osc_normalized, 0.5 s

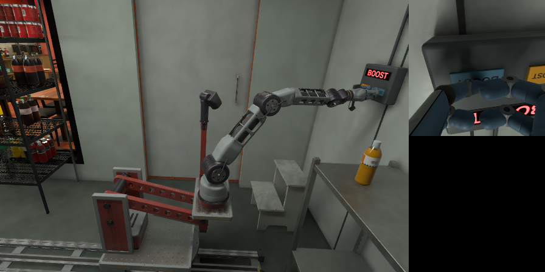R 1153 206 1184, 98 13 15, -14 99 0, 0, tips 0 1 145, 18 11 108, -18 11 108, -18 -11 108. Base. Camera 259 -1010 1398, -1 92 -39, 100 3 3

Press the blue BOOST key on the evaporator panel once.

[-0.489, 0.003, 0.000, 0.000, 0.000, 0.000, 1.00, -0.003, 0.005, 0.002, 0.000, 0.000, 0.000, 0.000, 0.000, 0.000, 0.000, 0.000, 0.000, 0.002, 0.000, 0.000]
